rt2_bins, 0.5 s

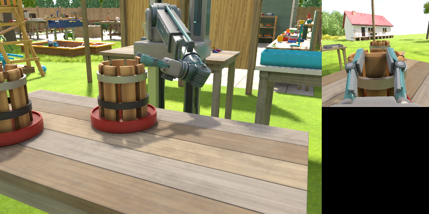R 639 188 219, 66 -68 33, -72 -70 0, 43. Base. Camera 1505 651 372, -86 -39 -32, -42 91 0

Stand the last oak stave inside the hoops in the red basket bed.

0 123 133 126 121 121 128 166 128 128 128
